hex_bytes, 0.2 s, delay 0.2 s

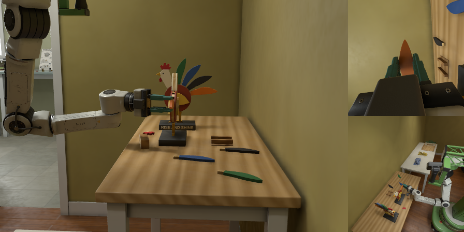R -18 210 1300, 95 0 -31, -1 100 -2, 30. Base. Camera 1175, 0 19 98, 100 0 0

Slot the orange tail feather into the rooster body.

8008047E880080080085E800800800
